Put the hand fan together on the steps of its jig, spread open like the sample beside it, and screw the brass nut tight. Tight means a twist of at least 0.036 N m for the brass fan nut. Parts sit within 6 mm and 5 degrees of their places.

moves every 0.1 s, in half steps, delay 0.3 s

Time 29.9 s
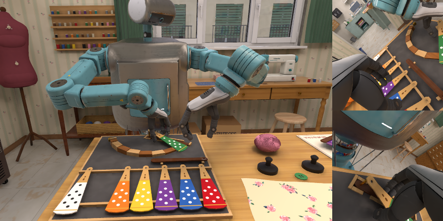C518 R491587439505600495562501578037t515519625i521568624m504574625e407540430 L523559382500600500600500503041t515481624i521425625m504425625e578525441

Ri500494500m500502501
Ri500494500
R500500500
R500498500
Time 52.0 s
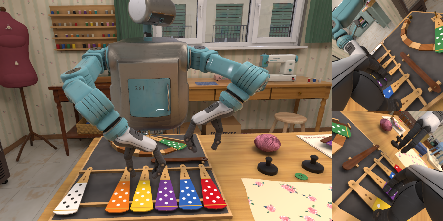C518 R483582371500600501600500504042t515518624i521575625m504575625e424529427 L526569383500600499600500504041t515481624i521425625m504425625e580530444

R500516500
R502526500498502500500
R502528500
R500526500
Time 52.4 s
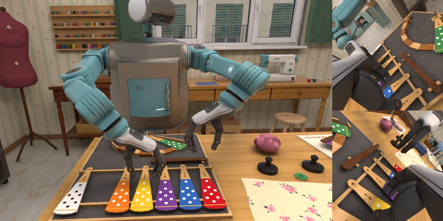C518 R483582371500600501600500504042t515518624i521575625m504576625e424529427 L526569383500600499600500504041t515481624i521425625m504425625e580530444

R500520500
R500512500
hold
hold
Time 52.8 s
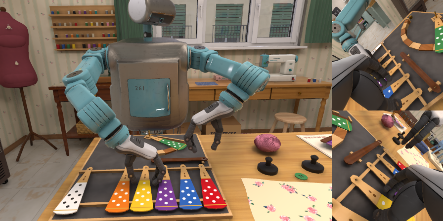C518 R484588370500600500600500503042t515518624i521575625m504576625e425532427 L526569383500600499600500504041t515481624i521425625m504425625e580530444

Rt500503500i500498500m500498500
Rt500505500i500496500m500496500
Ri500496500m500496500
Rt500505500i500496500m500496500
Rt499506499i500496500m500496500
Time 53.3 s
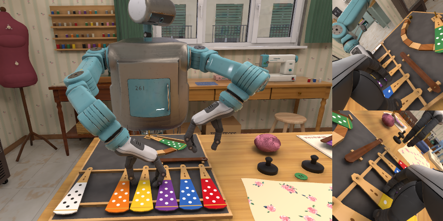C518 R483589370500600500600500503040t516519624i521574625m504574625e425532428 L526569383500600499600500504041t515481624i521425625m504425625e580530444

Rt499506499i500496500m500496500
R502504500500500500500i500496500m500496500
Rt500505500i500496500m500496500
Rt500499500i500496500m500501500
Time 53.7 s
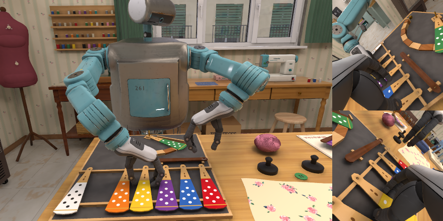C518 R483589370500600500600500503033t515521624i521569625m504569625e425532427 L526569383500600499600500504041t515481624i521425625m504425625e580530444

Ri500495500
Rt500502500i500499500m500499500
Rt501507499i500497499m500497499
R496504500t501512498i500495498m500496499
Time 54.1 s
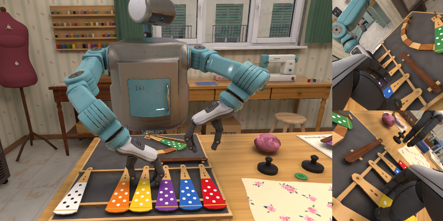C518 R484589370500600500600500503029t515523624i521566625m504568625e425532427 L526569383500600499600500504041t515481624i521425625m504425625e580530444

Ri500494498m500496499
hold
hold
Rt501507499i500496499
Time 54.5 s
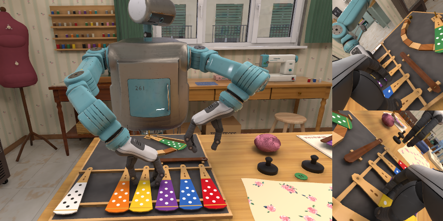C518 R484589370500600500600500503028t515524624i521566625m504568625e425532428 L526569383500600499600500504041t515481624i521425625m504425625e580530444

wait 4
Rt501506499
hold
hold
hold
R500490502
R500478502
R500466500
R500464500
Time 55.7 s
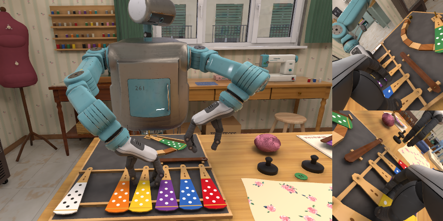C518 R484588370500600500600500503028t516524624i522565625m504567625e425532427 L526569383500600499600500504041t515481624i521425625m504425625e580530444

R500476500
R500492500
hold
hold
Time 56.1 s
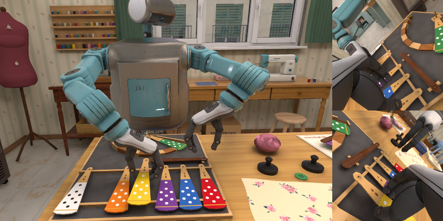C518 R484582371500600500600500503028t516524624i522565625m504567625e423530427 L526569383500600499600500504041t515481624i521425625m504425625e580530444

R502500512500496500500
R506500526500490500500
R507498548498482500500e458504501
R513496572498476500500
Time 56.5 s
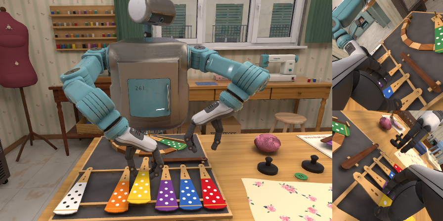C518 R484582371500600500600500504028t516524624i522565625m504567625e422530427 L526569383500600499600500504041t515481624i521425625m504425625e580530444

R514494590496470498500
R518494600496466498500
R518494604498466498500e466506505
R518496604498464500500
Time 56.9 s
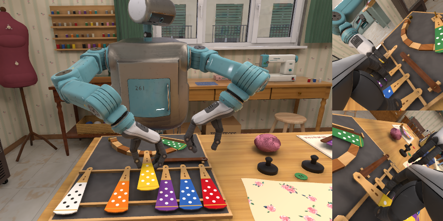C518 R486581385500600498598500521028t516524624i522565625m504567625e412532427 L526569383500600499600500504041t515481624i521425625m504425625e580530444

R518494604498464500500
R518494602498466498500
R516494588498470498500
R513496574498476500500
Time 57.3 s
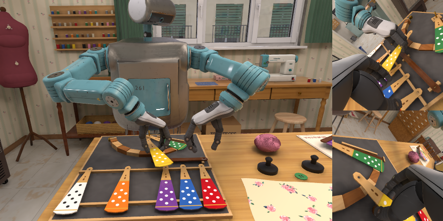C518 R490580408502600495589501545028t516524624i522565625m504567625e406533429 L526569383500600499600500504041t515481624i521425625m504425625e580530444

R511500562500484500500e500500500
R509504552500490500500
R507504540
R505504530500498500500
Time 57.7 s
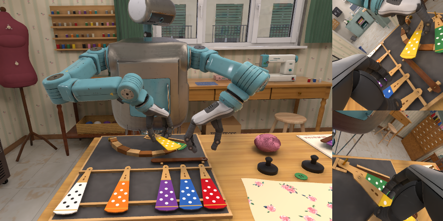C518 R493579424503600494580501560028t516524624i522565625m504567625e406534429 L526569383500600499600500504041t515481624i521425625m504425625e580530444

R504504516
hold
R500500500
hold
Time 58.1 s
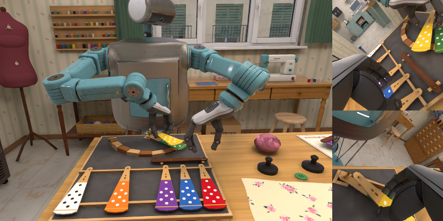C518 R494580431503600493578502562028t516524624i522565625m504567625e406535429 L526569383500600499600500504041t515481624i521425625m504425625e580530444

hold
R496502504
R492504510500498498500
R490504514
R490504514
R492504512502500500500
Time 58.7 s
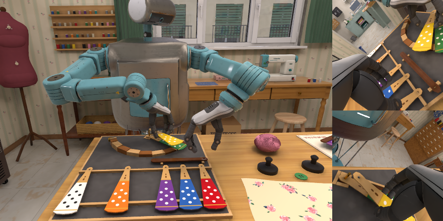C518 R494580431504600493578501562028t516524624i522565625m504567625e405535429 L526569383500600499600500504041t515481624i521425625m504425625e580530444

R494504508
R496504504
R498504502
R500506500
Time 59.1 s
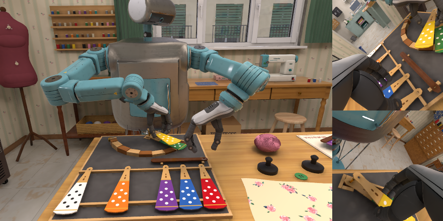C518 R492581434505600494578500563028t516524624i522565625m504567625e403536430 L526569383500600499600500504041t515481624i521425625m504425625e580530444

R500508500
R500508500
R500506500
R500504500
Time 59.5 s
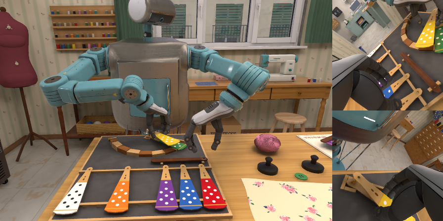C518 R491582435504600494578500563028t516524624i522565625m504567625e402537430 L526569383500600499600500504041t515481624i521425625m504425625e580530444

hold
hold
hold
R502506500
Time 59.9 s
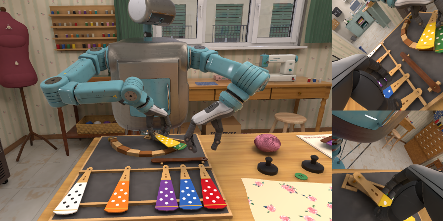C518 R491584435504600494578500563028t516524624i522565625m504567625e402538431 L526569383500600499600500504041t515481624i521425625m504425625e580530444

R502512500
R500516500
R500514500
R500510500
hold
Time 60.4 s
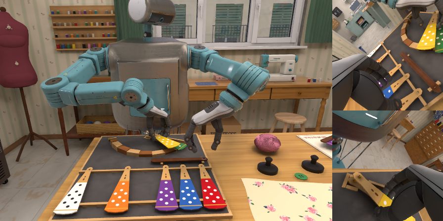C518 R491585435504600494578500563028t516524624i522565625m504567625e402538431 L526569383500600499600500504041t515481624i521425625m504425625e580530444

hold
hold
Rt500503500i500498500m500498500
Rt500501500i500499500m500499500
